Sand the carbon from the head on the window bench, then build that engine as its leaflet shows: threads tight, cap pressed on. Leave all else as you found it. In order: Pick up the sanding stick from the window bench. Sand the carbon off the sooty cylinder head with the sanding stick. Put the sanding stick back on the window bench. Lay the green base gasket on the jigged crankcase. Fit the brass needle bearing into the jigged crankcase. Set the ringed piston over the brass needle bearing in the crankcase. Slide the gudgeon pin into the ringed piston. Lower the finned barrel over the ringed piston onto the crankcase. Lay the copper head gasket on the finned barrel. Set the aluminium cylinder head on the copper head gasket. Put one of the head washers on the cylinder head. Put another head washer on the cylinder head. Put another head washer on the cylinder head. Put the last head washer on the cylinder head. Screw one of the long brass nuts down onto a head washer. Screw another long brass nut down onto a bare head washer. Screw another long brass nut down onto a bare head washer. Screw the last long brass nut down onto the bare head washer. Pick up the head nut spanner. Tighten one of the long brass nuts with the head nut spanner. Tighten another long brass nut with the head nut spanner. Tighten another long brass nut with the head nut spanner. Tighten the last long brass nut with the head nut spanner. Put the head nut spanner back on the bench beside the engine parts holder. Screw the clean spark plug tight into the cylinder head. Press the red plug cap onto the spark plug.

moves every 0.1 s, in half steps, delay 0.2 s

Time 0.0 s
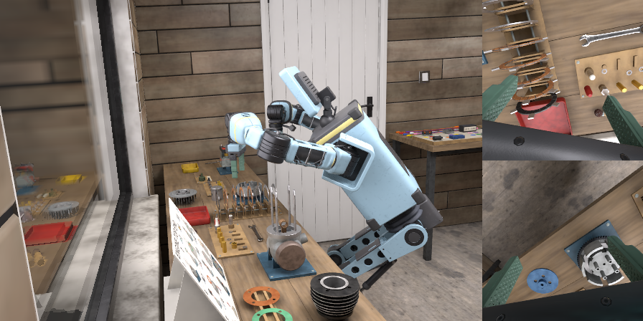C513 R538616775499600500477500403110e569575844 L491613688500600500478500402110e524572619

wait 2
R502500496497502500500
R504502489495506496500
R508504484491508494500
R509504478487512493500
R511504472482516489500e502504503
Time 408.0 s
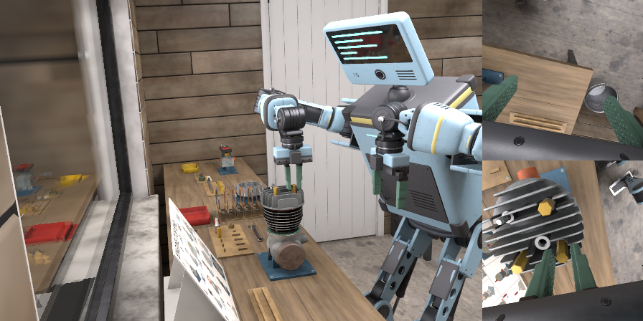C513 R536597580500600500597500523021e523539656 L591593524501600501520500402110e648554474

R500500500500384500500
R500500500500384500500e496516498
R500498500498386501500
R500500500498386501500e497512500
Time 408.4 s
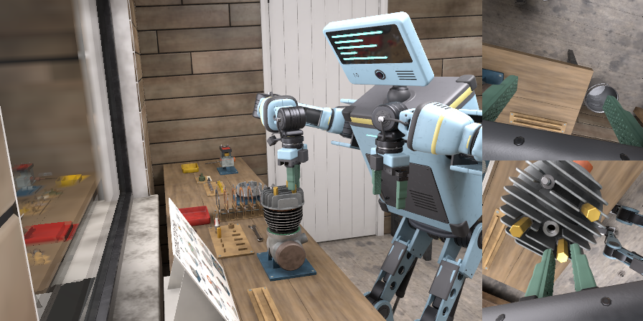C513 R536597580500600500546500589021e521543656 L591593524501600501520500402110e648554474

R500500500500386500500
R500500500500386500500
R500500500500384500500e497514500
R500500500500410500500
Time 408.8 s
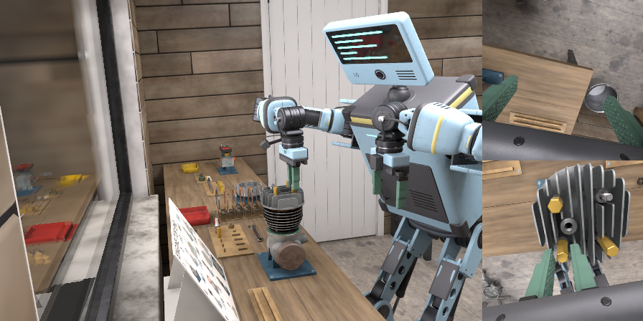C513 R536597580500600500461500592021e521546656 L591593524501600501520500402110e648554474

R500500500500458500500
hold
hold
R500500500500500500479
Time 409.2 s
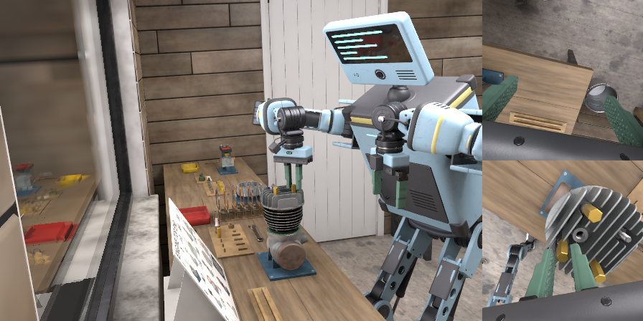C513 R536597580500600500415500552021e520548656 L591593524501600501520500402110e648554474

hold
hold
hold
R500500500500508500500
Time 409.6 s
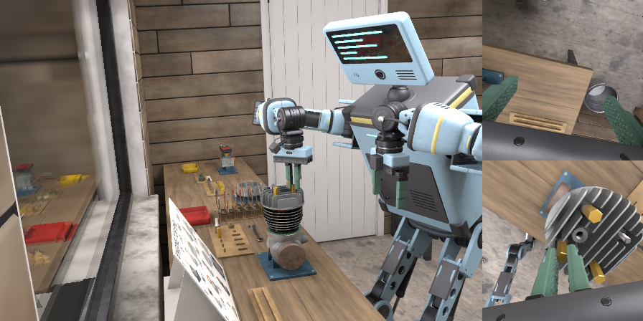C513 R536597580500600500415500552012e520548656 L591593524501600501520500402110e648554474

R500500500500548500500
R500500500500592500500e501486502
R500500500500612500500
R500500500500614500500e504482502
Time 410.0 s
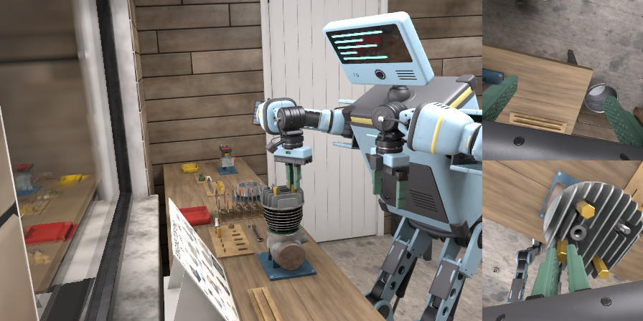C513 R536597580500600500431500572012e520548656 L591593524501600501520500402110e648554474

R500500500500614500500
R500500500500614500500e504484502
R500500500500616500500
R500500500500614500500e506480501
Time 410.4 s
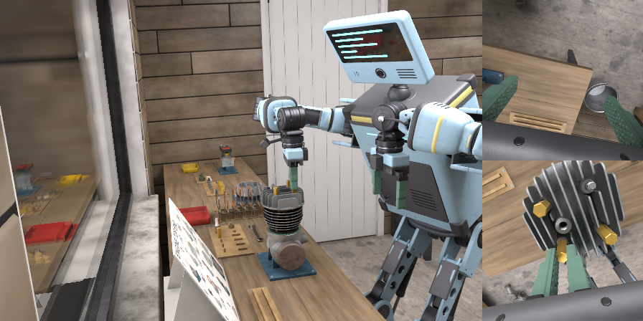C513 R536597580500600499510501600012e521545656 L591593524501600501520500402110e648554474

R500500500502614499500
R500500500502616499500
R500500500502614499500e506480501
R500500500500614500500
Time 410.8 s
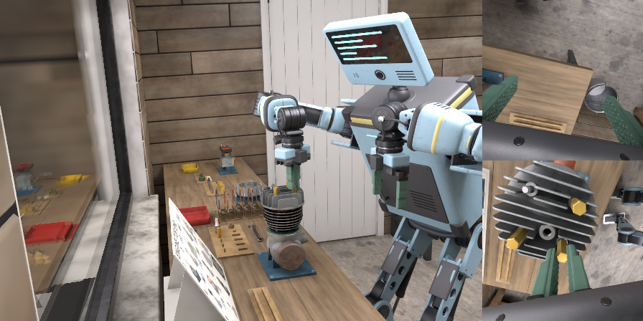C513 R536597580500600499582500557012e522541656 L591593524501600501520500402110e648554474

R500500500500616500500e507478500
R500500500502614499500
R500500500502614499500e509478498
R500500500500614500500
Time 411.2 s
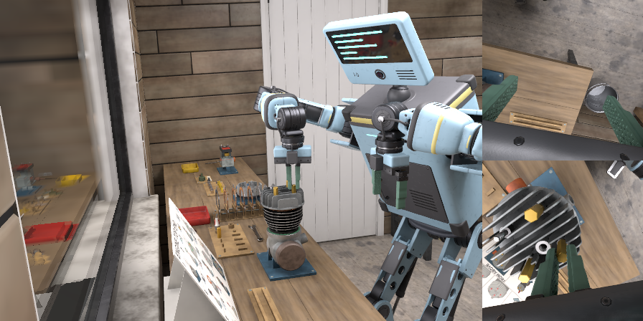C513 R536597580500600499596500473012e523536656 L591593524501600501520500402110e648554474

R500500500500616500500e510476497
R500500500500616500500
R500500500500614500500e510476497
R500500500500614500500
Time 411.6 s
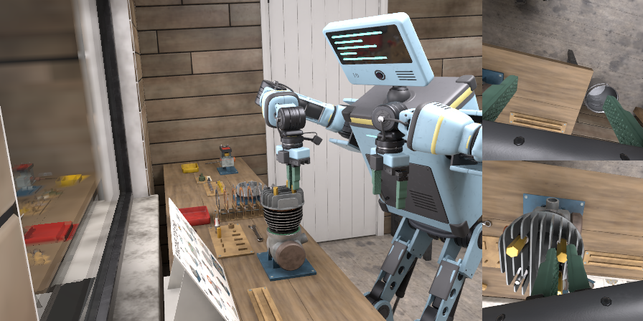C513 R536597580500600499541500409012e525532656 L591593524501600501520500402110e648554474

R500500500502616499500e514472495
R500500500502614499500
R500500500500614500500e518470494
R500500500500608500500
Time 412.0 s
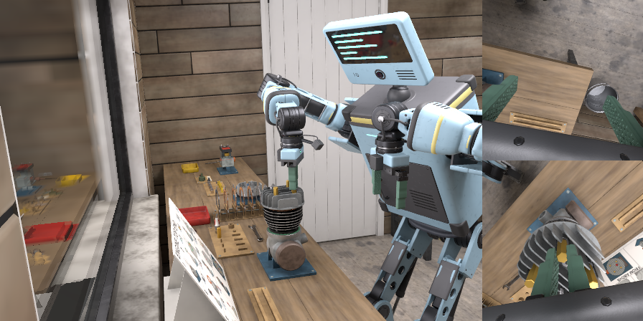C513 R536597580500600500457500410012e528526655 L591593524501600501520500402110e648554474

R500500500500566500500
R500500500500522500500
hold
hold
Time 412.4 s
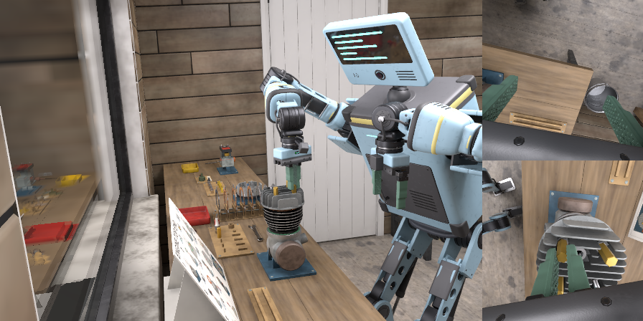C513 R536597580500600500412500452012e531521654 L591593524501600501520500402110e648554474

R500500500500500500510
R500500500500500500509
hold
hold
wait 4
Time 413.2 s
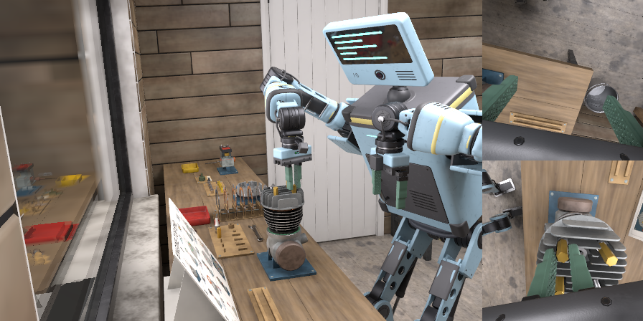C513 R536597580500600500412500452021e531521654 L591593524501600501520500402110e648554474

R500500500500474500500
R500500500500430500500e491514502
R500500500500400500500
R500500500500392500500
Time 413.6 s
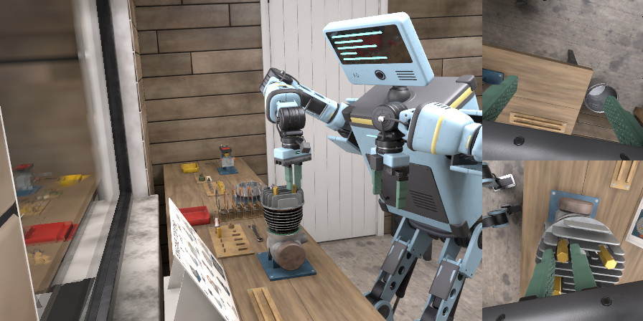C513 R536597580500600500421500439021e530522655 L591593524501600501520500402110e648554474

R500500500500390500500e487526503
R500500500500390500500
R502500499500390500500e490522503
R500500500500390500500
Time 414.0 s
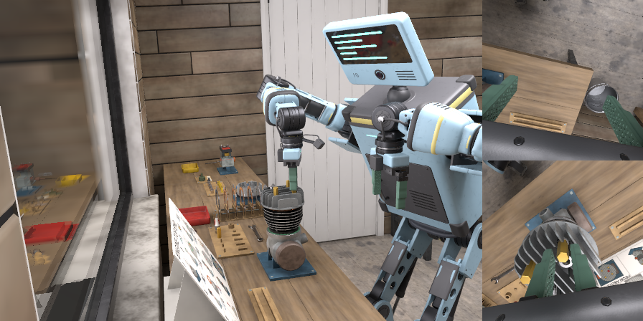C513 R536597580500600500490500400021e527527656 L591593524501600501520500402110e648554474

R500500500500390500500e490522503
R500500500500392500500
R500500500500390500500e492518503
R500502500500390500500
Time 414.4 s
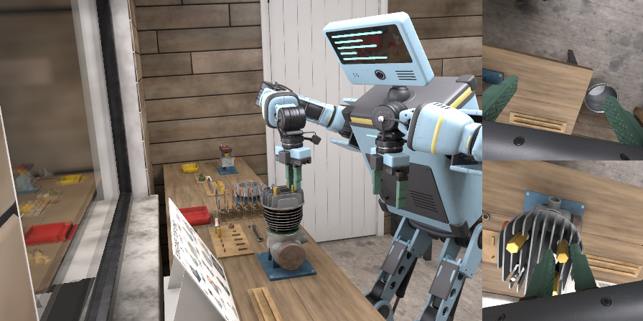C513 R536597580500600500568500426021e525533656 L591593524501600501520500402110e648554474

R500500500500390500500
R500500500500390500500e494516502
R500500500500390500500
R500498500500390500500
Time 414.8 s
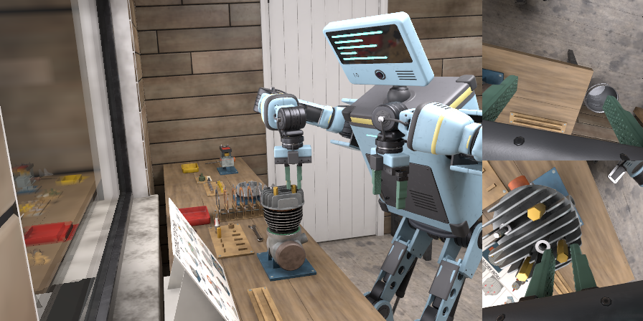C513 R536597580500600500600500501021e523538656 L591593524501600501520500402110e648554474

R500500500500390500500e496514501
R499500498499392498500
R500500500500390500500
R500500500498390501500e497512500
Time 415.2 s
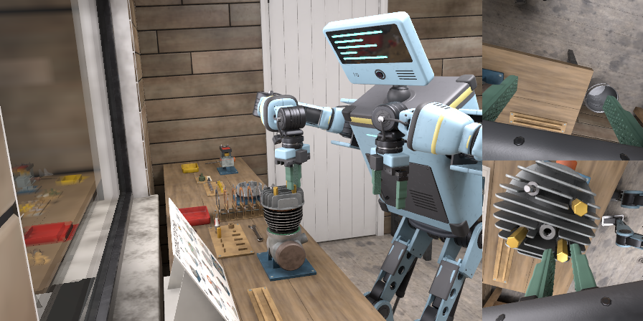C513 R536597580500600500566500575021e522541656 L591593524501600501520500402110e648554474

R500500500498416501500
R500500500500460500500
hold
hold
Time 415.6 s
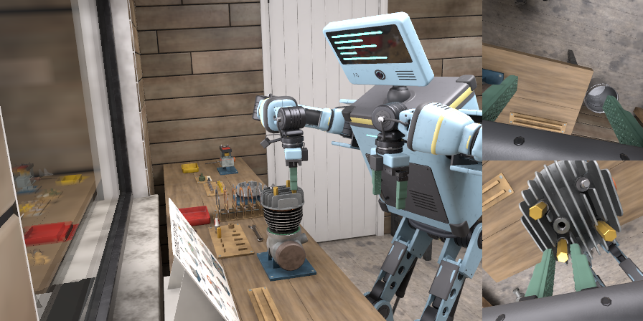C513 R536597580500600499504501600021e521544656 L591593524501600501520500402110e648554474

R500500500500500500500
hold
hold
R500500500500500500479
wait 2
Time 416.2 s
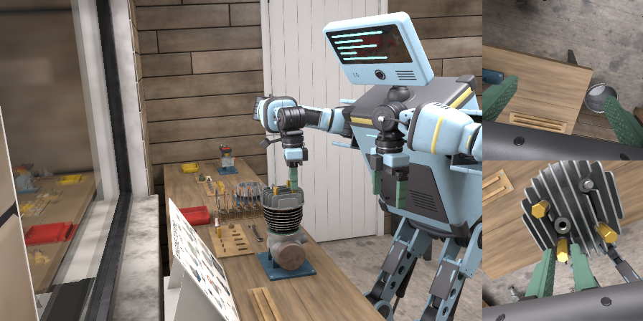C513 R536597580500600500502500600021e521544656 L591593524501600501520500402110e648554474

hold
R500500500500524500500
R500500500500564500500
R500500500500590500500e504484502
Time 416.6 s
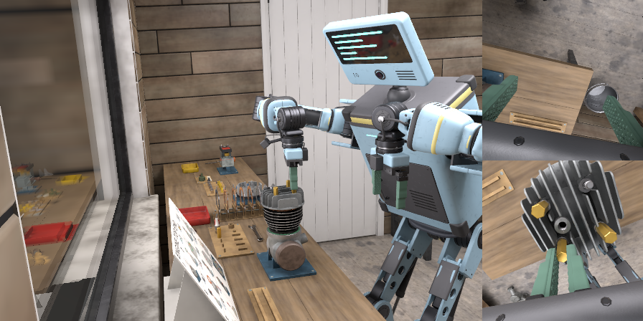C513 R536597580500600500505500600012e521544656 L591593524501600501520500402110e648554474

R500500500500598500500
R500500500500600500500
R500500500500600500500e504484499
R500500500500600500500
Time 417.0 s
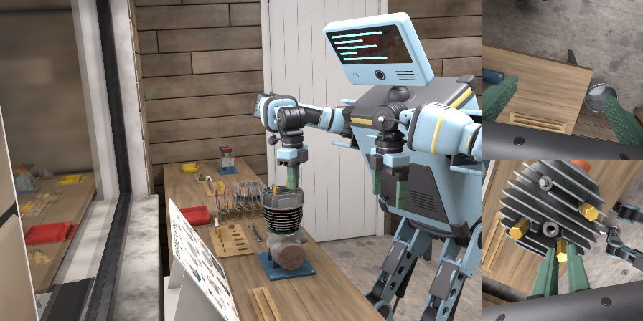C513 R536597580500600500566500575012e522542656 L591593524501600501520500402110e648554474

R500500500500600500500e506482501
R500500500502598499500
R500500500502600499500e507478500
R500500500500600500500
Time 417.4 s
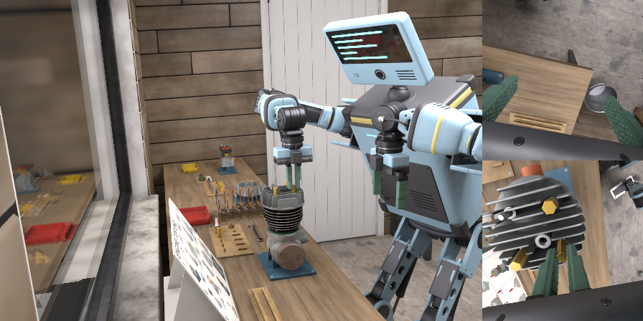C513 R536597580500600499600500509012e523539656 L591593524501600501520500402110e648554474

R500500500500600500500
R500498500500600500500e507482500
R500498500500600500500
R500498500500600500500e509480498
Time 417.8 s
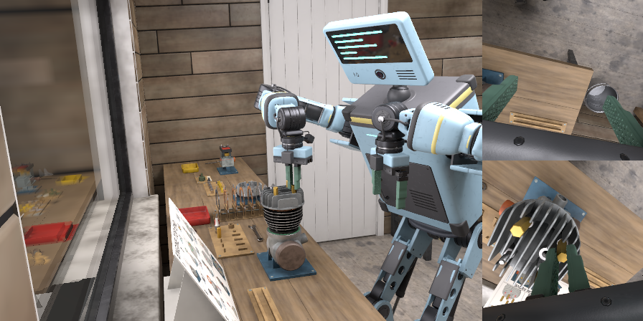C513 R536597580500600500578500438012e524535656 L591593524501600501520500402110e648554474

R500498500500600500500
R500498500500600500500e512474499
R500498500502600499500
R500498500502600499500
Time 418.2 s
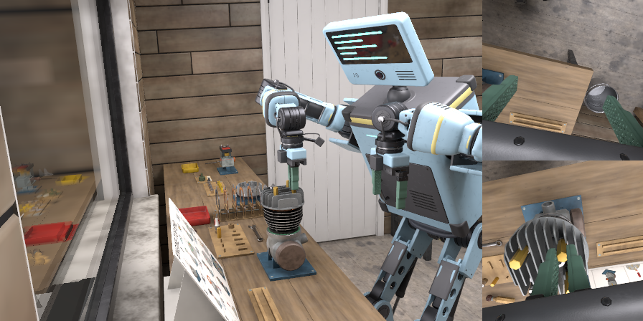C513 R536597580500600499514500401012e526531656 L591593524501600501520500402110e648554474

R500498500500600500500e515472496
R500500500500466500500
R500500500500424500500
hold
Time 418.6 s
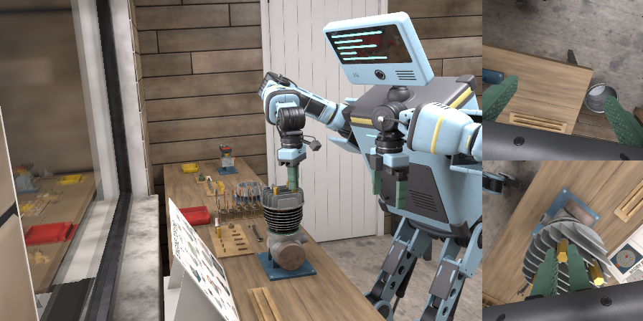C513 R536597580500600500452500412014e528525655 L591593524501600501520500402110e648554474

hold
hold
R498500501500500500510
hold
hold
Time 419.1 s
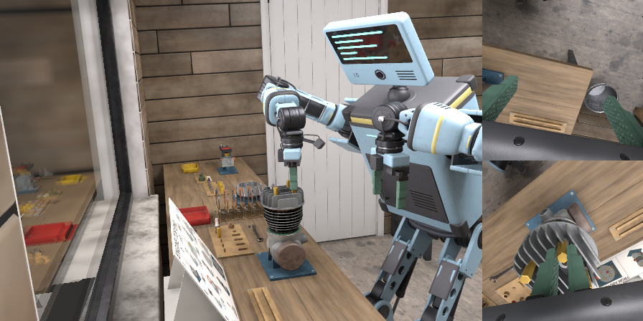C513 R536597580500600500482500402012e527528655 L591593524501600501520500402110e648554474

hold
R498488501500498500500
R494462505500496500500
R479446521500486500500
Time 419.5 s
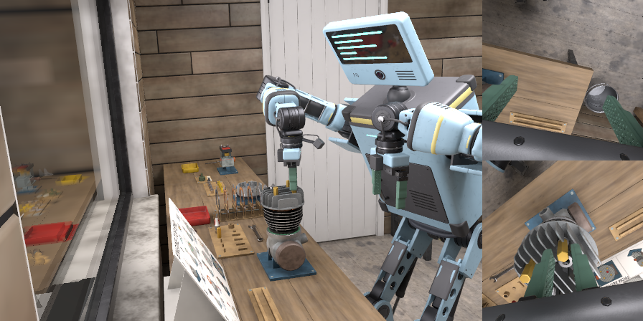C513 R536597581500600500482500402022e527528656 L591593524501600501520500402110e648554474

R454446548500472500500
R431466571500460500500e496508574
R417500583500456500500e493524583
R415532587500454500500e491542580
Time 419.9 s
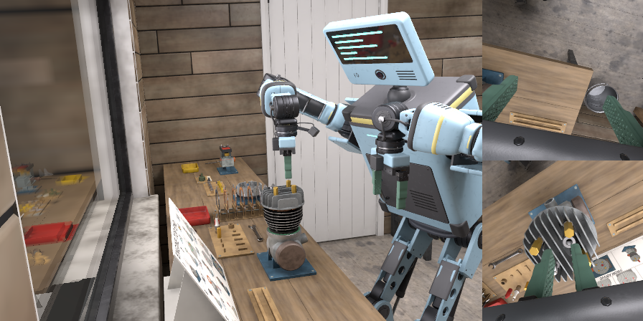C513 R530587586500600500494500400022e527527663 L591593523501600501520501402110e648554474

R419554585500452500500e490554573
R422566579501454502500e494550562
R426574574501454502500
R429582575501452502500
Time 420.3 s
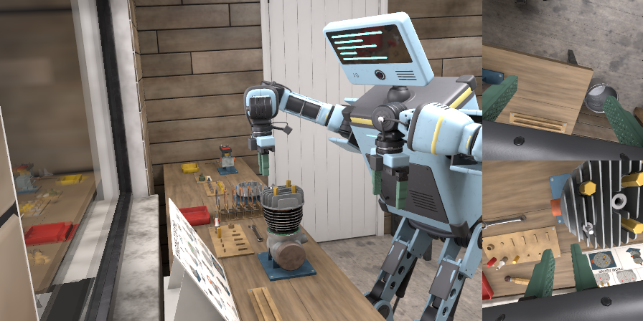C513 R512592604501600499529499404022e525535680 L591593524501600501520501402110e648554474

R430584573500452500500
R431584571500454500500
R432586569501454502500e502540526
R435588570501452502500e502532519
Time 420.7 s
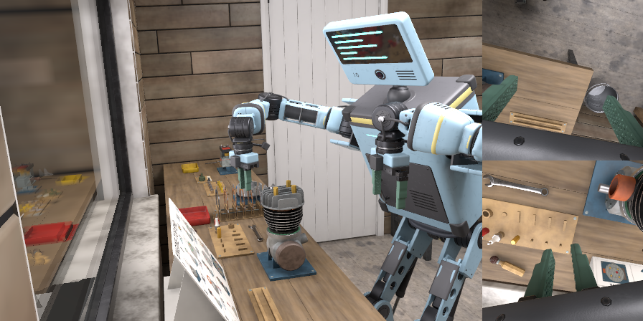C513 R496609620500600500560499420022e525547691 L591593524501600501520500402110e648554474

R434586568500452500500
R434580568500456500500
R440568560498460501500
R455558547500470503500
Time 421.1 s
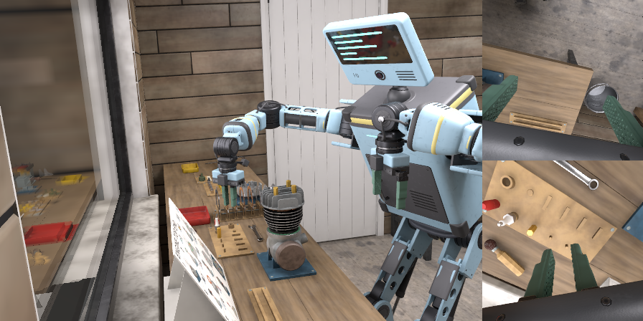C513 R481628636501600500584500446022e525555696 L591593524501600501520500402110e648554474

R475552527501484502500
R492540509501492502500
R497518500
hold
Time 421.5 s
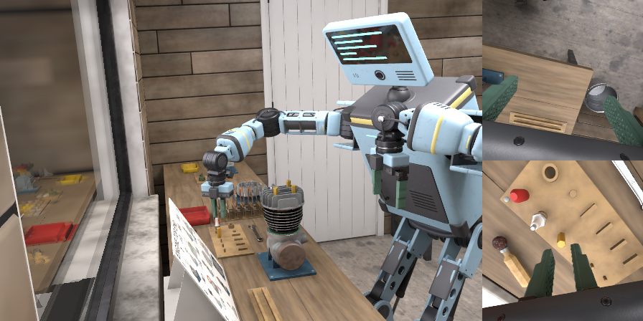C513 R471642646500600500594500466022e525563695 L591593524501600501520500402110e648554474

hold
hold
hold
R497524492499502498500
R496546488e489516473
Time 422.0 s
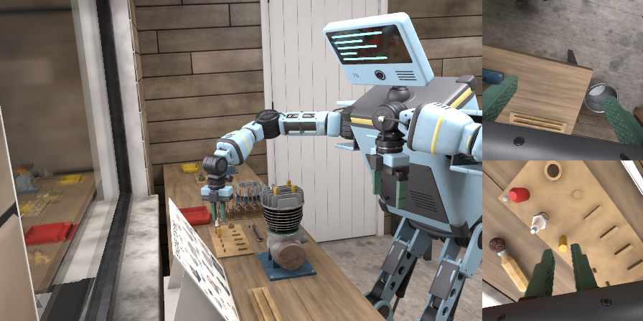C513 R471645646499600500594501467022e524564695 L591593524501600501520500402110e648554474

R497550492
R498540497
R500524500
hold
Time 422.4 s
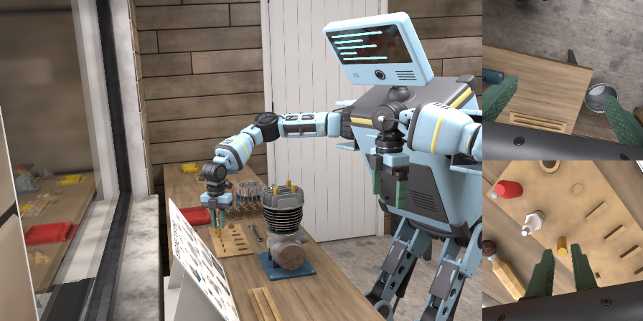C513 R470652644500600500594500466022e523566691 L591593524501600501520500402110e648554474

R500500500
R500500500500500500478
hold
hold
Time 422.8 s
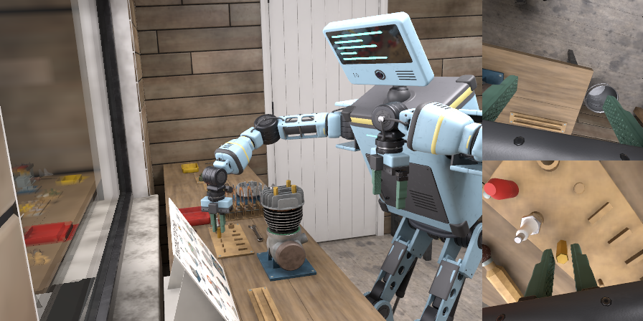C513 R470655644500600500594500466022e523568690 L591593524501600501520500402110e648554474

hold
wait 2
R502472499500498500500
R505442494500488500500
R520426477500460500500
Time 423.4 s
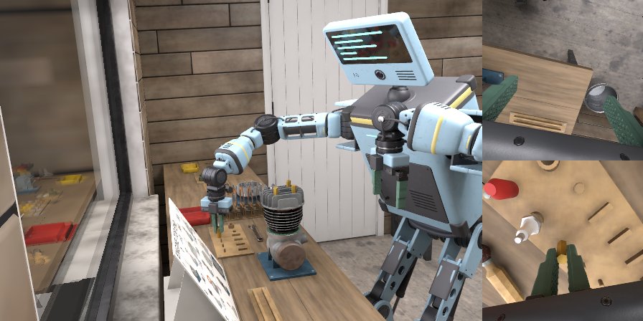C513 R470655644500600500594500466012e523568690 L591593524501600501520500402110e648554474

R537424459500428500500e503464510
R544418446499408498500e502460503
R548414444500400497500e503464500
R549410442500398500500e502466496
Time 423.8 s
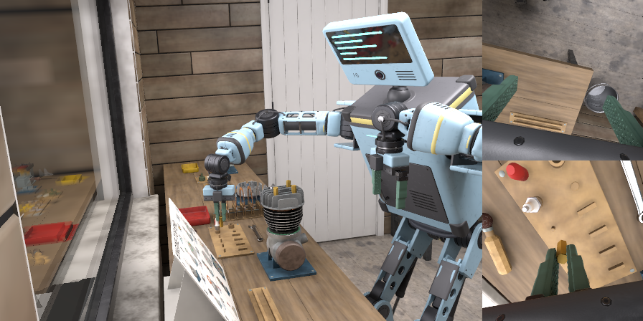C513 R474641639499600499600501496012e524561693 L591593524501600501520500402110e648555474

R550414444500398500500e499466488
R548410441499396498500e498464481
R551416441500396497500e497468477
R551414441499396498500e498464474
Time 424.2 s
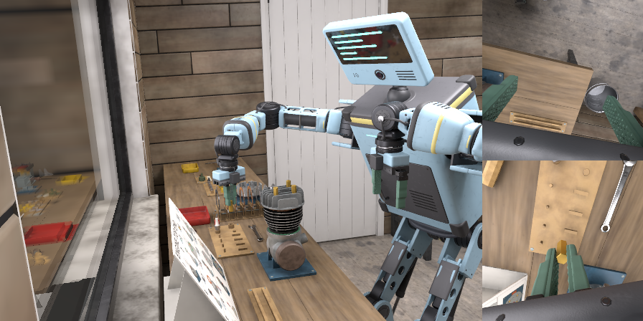C513 R485621627499600499574501567012e524553693 L591593524501600501520500402110e648554474

R551414441500396500500e496466465
R552416440500396500500e497468462
R554422439499396498500e496470455
R555424433499396498500e498466451
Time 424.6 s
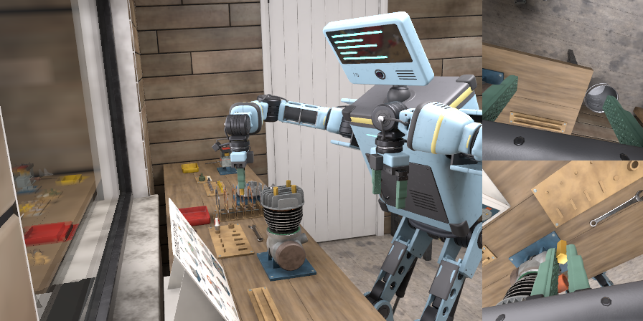C513 R497602614500600500504500600012e524546687 L591593524501600501520500402110e648554474

R559436432499400498500e498472444
R559454432499408498500e499478446
R552476440500418500500e498488448
R536502458500446500500e497500467
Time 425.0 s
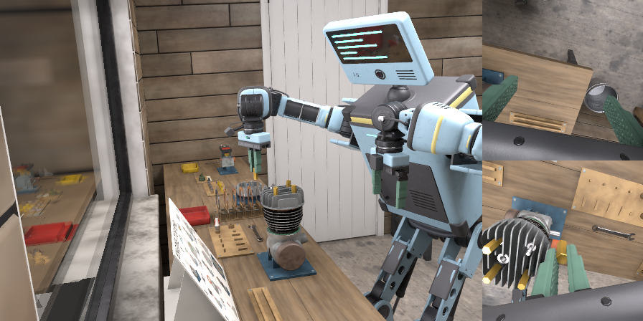C513 R509586600500600500432500573012e523539676 L591593524501600501520500402110e648554474

R519522478499472498500
R507518492
R502508499
R500502500500500500500
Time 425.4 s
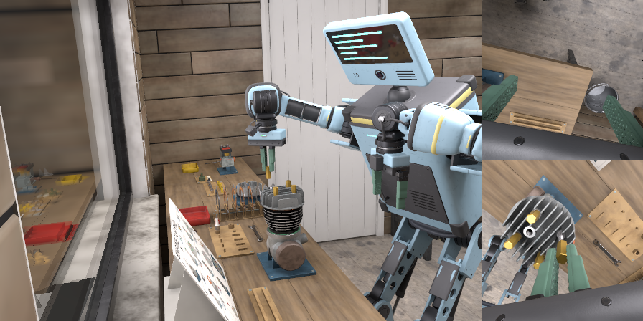C513 R518585591500600500407500537012e522538667 L591593524501600501520500402110e648554474

hold
R500502503500498500500
R502512506500484500500
R506522508498472501500
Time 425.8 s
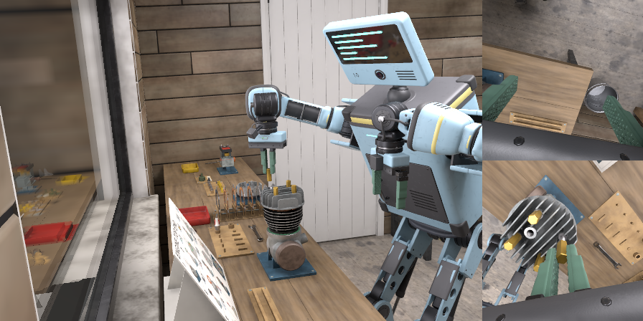C513 R518586591501600500407501536012e522539667 L591593524501600501520500402110e648554474

R506522508498476501500
R504518505500488500500
R503514500
R500510500500498500500
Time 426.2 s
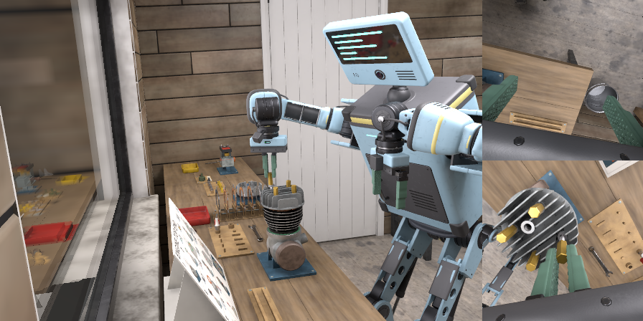C513 R519590592500600499402500521012e522542669 L591593524501600501520500402110e648554474

hold
R500502500
hold
hold
